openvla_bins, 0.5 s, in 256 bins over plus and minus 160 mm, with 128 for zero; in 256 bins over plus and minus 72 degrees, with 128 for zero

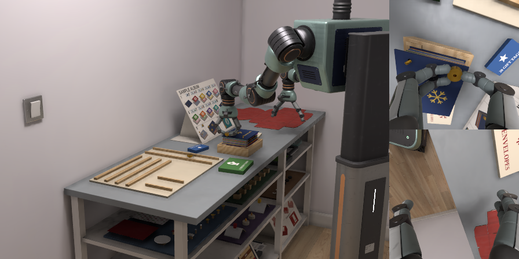R 479 -62 2582, 3 96 28, -74 -17 65, 126, tips 0 -86 139, 12 85 140, -12 85 140. L 158 27 2389, 0 96 27, -96 -7 26, 16, tips 0 20 129, 12 -14 131, -12 -13 131. Base. Camera 741, 0 -96 -26

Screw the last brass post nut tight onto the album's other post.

128 128 128 128 128 128 255 128 128 128 128 128 128 128 128 128 128 128 127 127 189 145 3 128 128 128 128 128 128 128 128 128 128 128 128
